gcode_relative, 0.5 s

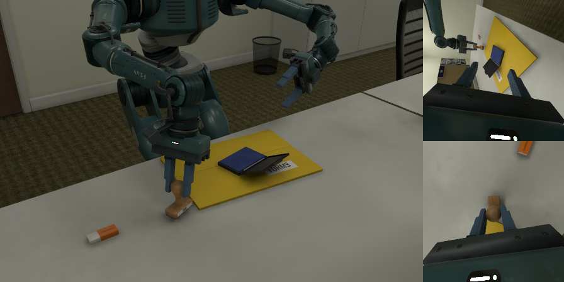R 642 -357 68, 11 -18 -98, -86 -51 0, 30. L 490 66 129, 18 -90 -41, -8 40 -91, 66. Camera 1288 -694 584, -73 48 -49, 55 84 0

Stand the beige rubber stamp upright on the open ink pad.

T1 G91 G1 X-22.2 Y67.9 Z27.3 A0.0 B0.0 C0.0 S0.8
